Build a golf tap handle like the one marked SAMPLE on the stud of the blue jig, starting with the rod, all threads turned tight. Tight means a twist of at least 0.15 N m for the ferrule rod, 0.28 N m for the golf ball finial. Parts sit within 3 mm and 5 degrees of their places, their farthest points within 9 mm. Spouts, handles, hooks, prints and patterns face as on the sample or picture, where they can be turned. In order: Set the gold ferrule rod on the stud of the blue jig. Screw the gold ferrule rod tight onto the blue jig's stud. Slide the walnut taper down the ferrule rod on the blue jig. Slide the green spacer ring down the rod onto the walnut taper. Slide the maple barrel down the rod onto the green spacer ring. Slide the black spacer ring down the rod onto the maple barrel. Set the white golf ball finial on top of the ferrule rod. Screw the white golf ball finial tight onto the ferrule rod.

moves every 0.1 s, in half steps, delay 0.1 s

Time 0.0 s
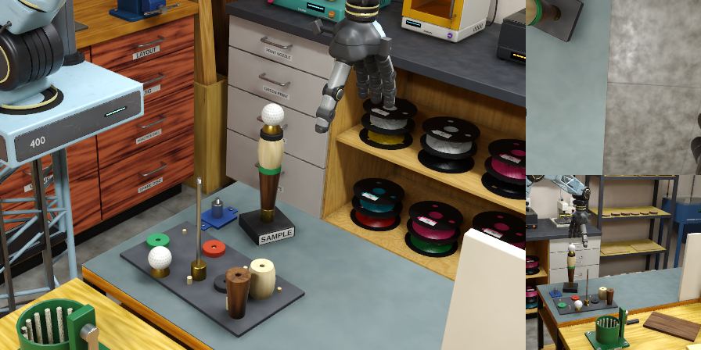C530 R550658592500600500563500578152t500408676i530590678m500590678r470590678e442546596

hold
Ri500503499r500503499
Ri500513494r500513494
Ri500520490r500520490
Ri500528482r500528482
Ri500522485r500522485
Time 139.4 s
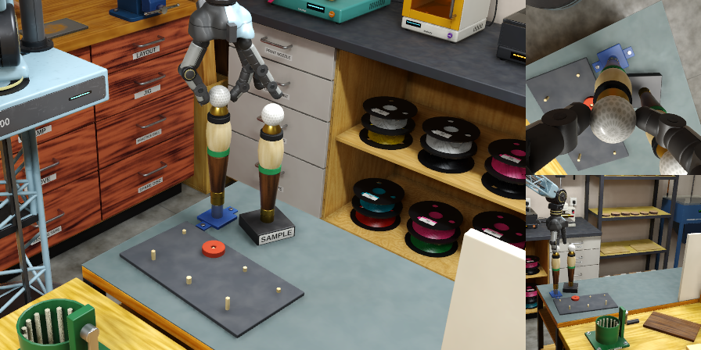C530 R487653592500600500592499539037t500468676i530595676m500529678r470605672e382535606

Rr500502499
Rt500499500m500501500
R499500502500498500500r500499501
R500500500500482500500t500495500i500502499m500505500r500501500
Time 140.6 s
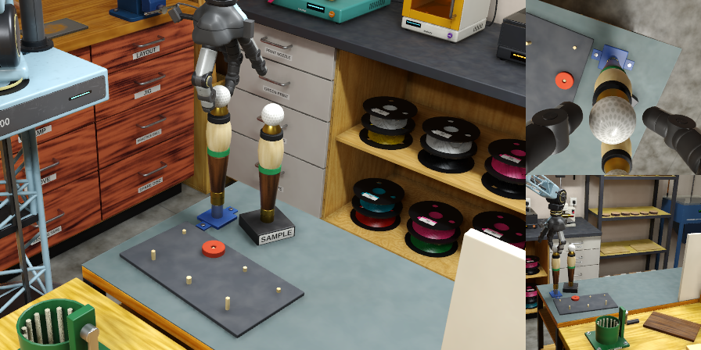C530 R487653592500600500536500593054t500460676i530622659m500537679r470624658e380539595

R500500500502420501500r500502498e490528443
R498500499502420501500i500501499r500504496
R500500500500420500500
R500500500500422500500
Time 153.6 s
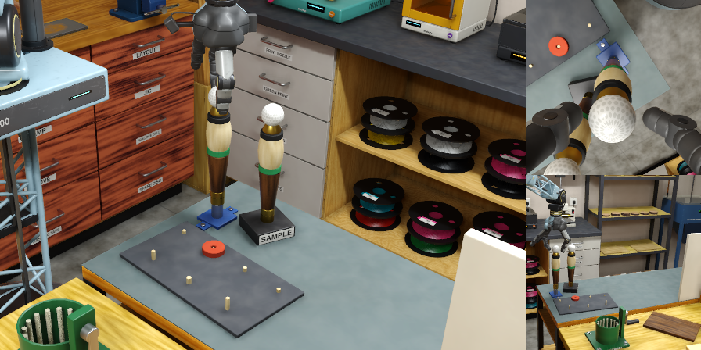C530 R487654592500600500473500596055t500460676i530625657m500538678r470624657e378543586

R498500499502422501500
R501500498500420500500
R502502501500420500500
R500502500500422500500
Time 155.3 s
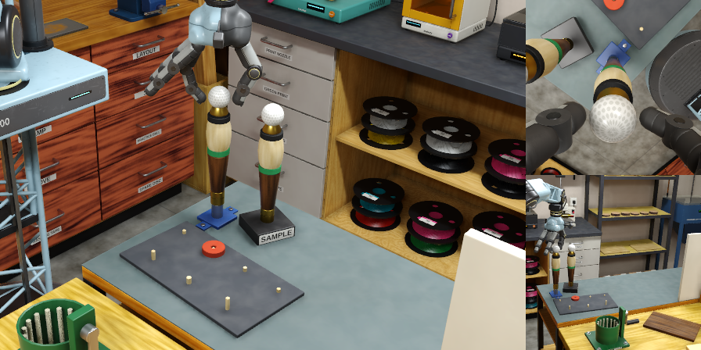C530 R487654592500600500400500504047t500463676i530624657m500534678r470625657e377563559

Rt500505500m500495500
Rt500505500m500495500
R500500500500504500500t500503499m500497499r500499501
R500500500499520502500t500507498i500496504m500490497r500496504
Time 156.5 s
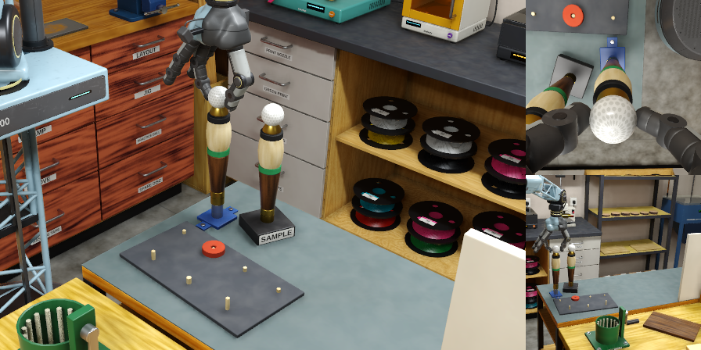C530 R487654592500600500433500574037t500468676i530610669m500529678r470610669e378550574

R498500499498580499500i500493504r500495503
R500500500500578500500r500494504
R500500500500578500500
R498500499500578500500i500497501
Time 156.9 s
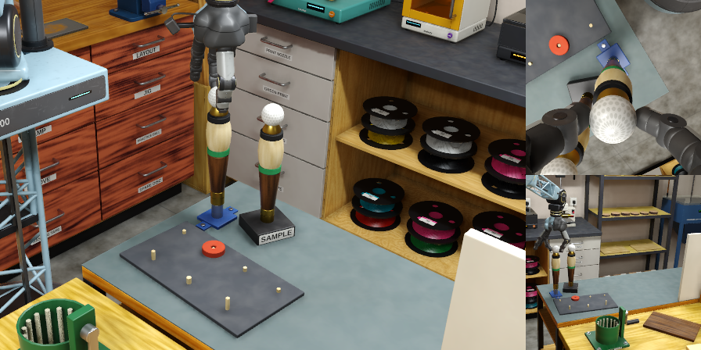C530 R487654592500600500483500599037t500468676i530602673m500528678r470605672e379543586

R499500502498580499500i500497501r500500499
R500500500498580499500e508482544
R500500500500580500500i500496501r500500499
R500500500500578500500r500496502
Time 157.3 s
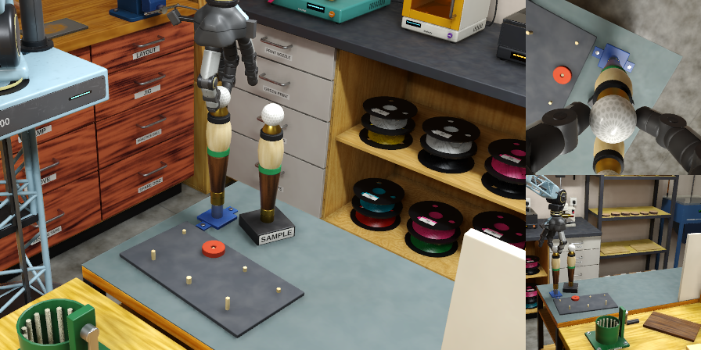C530 R487654592500600500538500592037t500468676i530598675m500529678r470602673e381539596

R500500500498578499500r500493503
R499500502498578501500
R500500500500574500500
R500500500500548500500
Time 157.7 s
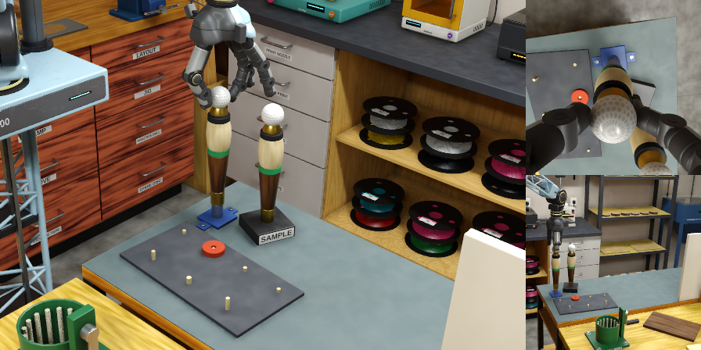C530 R487654592500600500581501558037t500468676i530594676m500528678r470596675e383536604

R498498499500520500500
R500500500
hold
hold
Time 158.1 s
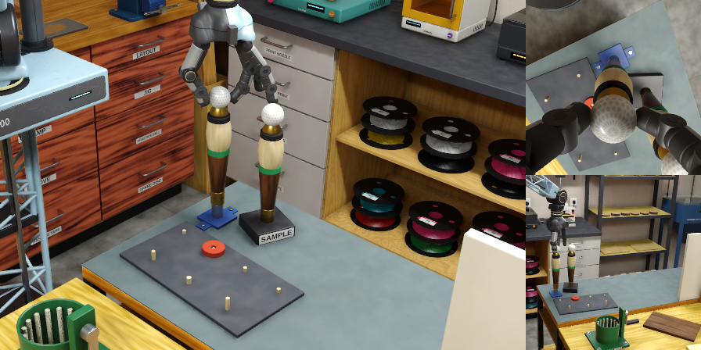C530 R487654591500600500592500539037t500468676i530594676m500528678r470595676e383535606

Rt500506499m500491498
Rt500501500m500499500
Rt500499500m500501500
hold
Rt500499500m500501500
R500500500500498500500t500499500i500502499m500501500r500502499
R500500500500482500500t500495500i500504498m500505500r500504498
R500500500500462500500t500492500i500516492m500507500r500515492e495504482
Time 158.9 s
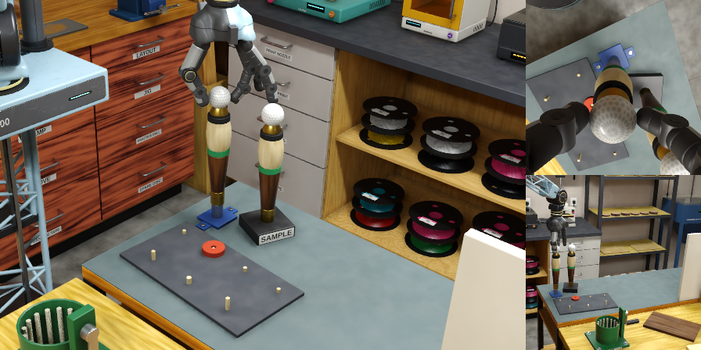C530 R487654591499600500591500540042t500466676i530595675m500531678r470596675e384535606

R500500500500440500500t500494500i500520489r500520488
R498500499500428500500i500516490m500503500r500519488
R498500501500422500500t500499500i500514490r500515489
R499500502500420500500i500511492r500510493e490516457
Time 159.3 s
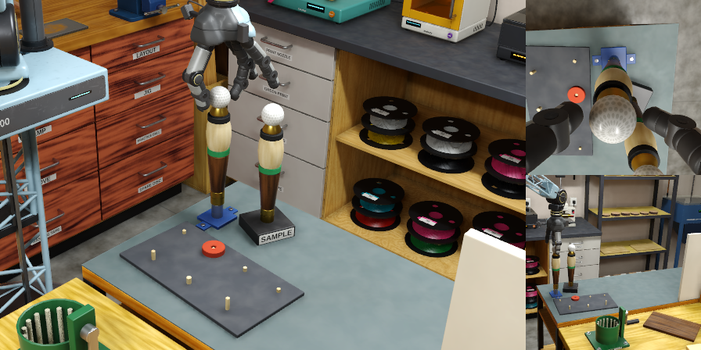C530 R487654592500600500566500575054t500460676i530614665m500537678r470616664e382536602

R500500500500420500500r500506495
R501500498502420501500i500504497
R500500500502422501500
R500500500502422501500i500501499r500501499
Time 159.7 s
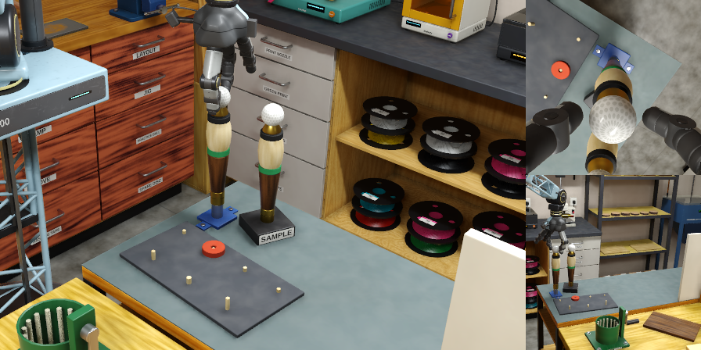C530 R487654592500600500515500599054t500460676i530624657m500537678r470624658e380540593

R498500499500422500500
R500500500500420500500e492532443
R500500500500420500500
R501500498502422501500
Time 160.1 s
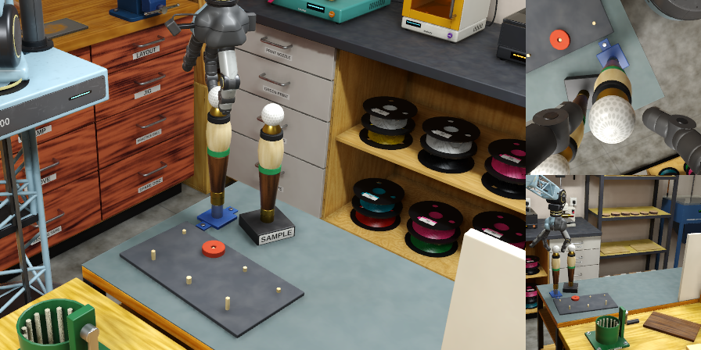C530 R487654592500600500460500592054t500460676i530623658m500537678r470624657e378545583

R498500499500422500500
R499500502500422500500
R500500500500420500500
R500500500501420502500
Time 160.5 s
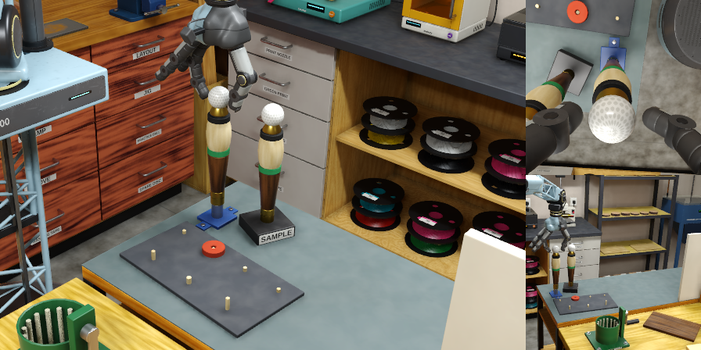C530 R487654592500600500417500556054t500460676i530623658m500537678r470624657e377553572

R500500500501422502500e504550443
R500500500500428500500
R501502498500452500500
hold
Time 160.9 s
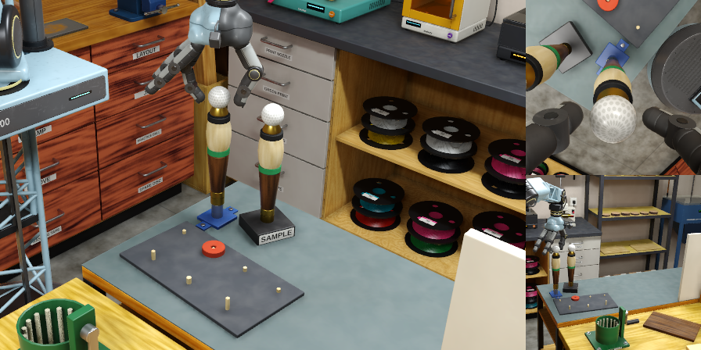C530 R487654591500600500400500507054t500460676i530623658m500537678r470624657e377562560

R501500502
hold
hold
Rt500504500m500496500
Rt500506500m500495500
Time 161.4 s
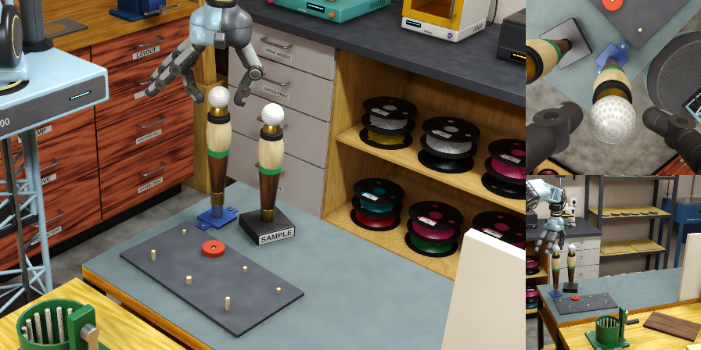C530 R487654591499600500400499503054t500460676i530623658m500537678r470624657e378564559

Rm500495500
Rt500506500m500495500
Rt500506500m500495500
Rt500506500m500495500
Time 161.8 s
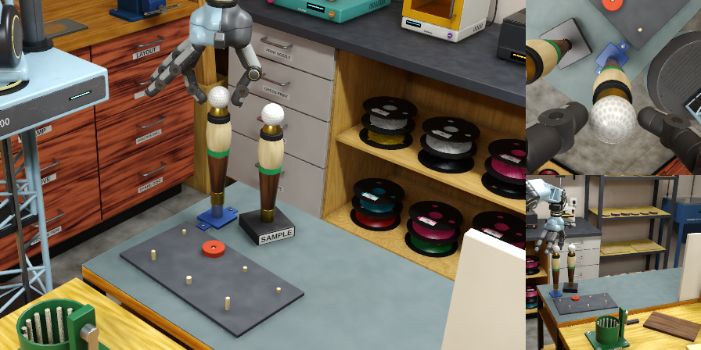C530 R487654591499600500400499503043t500465676i530623658m500532678r470624657e378564559

R500500500500502500500t500501500m500499500
R500500500500504500500t500505498i500501499m500493498r500498502
R498500499500518500500t500509497i500497503m500486496r500494505
R498500501500536500500t500513496i500493506m500481494r500493506
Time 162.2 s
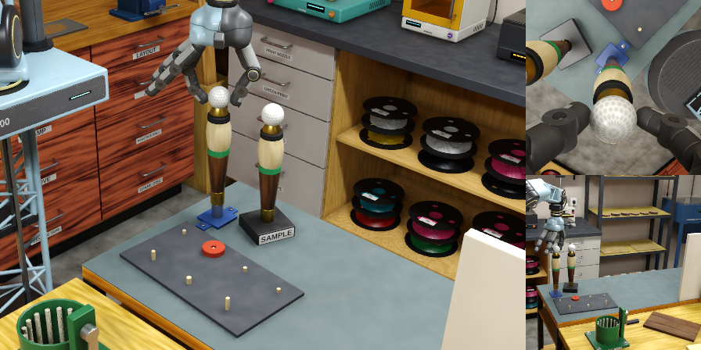C530 R487654591499600500400499506039t500468676i530623659m500530678r470624658e378563559

R499498502501558498500i500490508r500492506
R499498502501572498500t500513496i500491507r500492506
R499498502500578500500i500492506r500492506
R499498502498580499500r500492505e499458552
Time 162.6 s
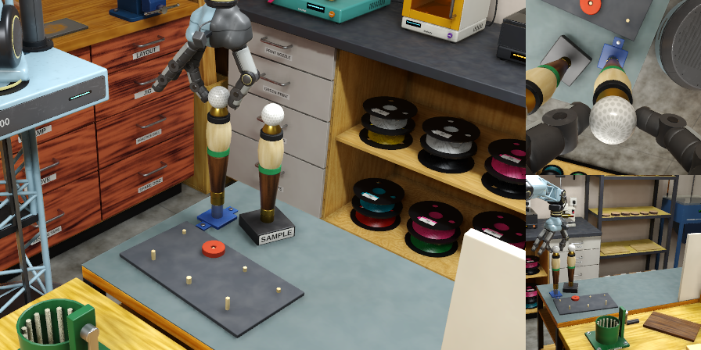C530 R487654592500600500411500546037t500468676i530613667m500528678r470614665e377557566

R499498502498580499500i500496502r500492505
R499496502501580498500r500492505
R499498502500578500500i500499501r500492505
R500498500500578500500i500494503r500492505
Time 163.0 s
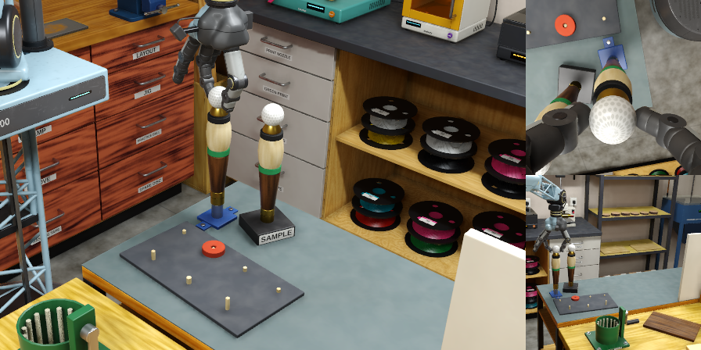C530 R487654592500600500450500587037t500468676i530608670m500528678r470605671e377549577

R500498500498580499500i500493504r500493504
R499498502498580499500i500496502
R499498502500580500500i500496502
R500498500500578500500
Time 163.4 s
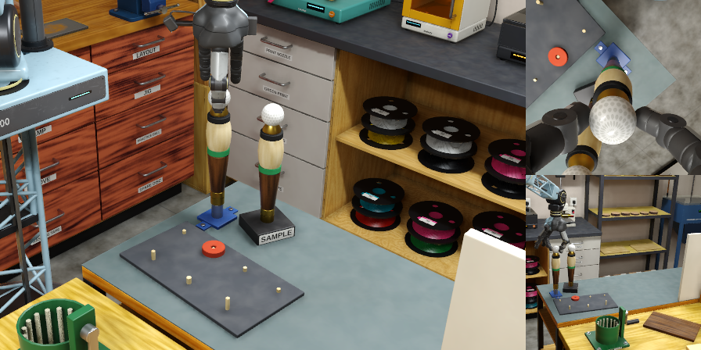C530 R487654592500600500504500600037t500468676i530602673m500528678r470598676e379542589

R500498500500578500500
R499498502498578499500i500496502r500499500
R500498500498580499500e507484540
R500498500500580500500
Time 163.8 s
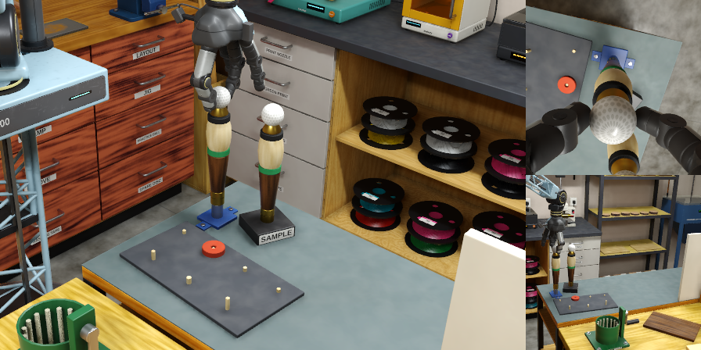C530 R487654592500600500556500583037t500468676i530598675m500528678r470596676e381538599

R500498500500580500500i500498501r500498500
R500498500500574500500
R499498502498548499500
R500498500
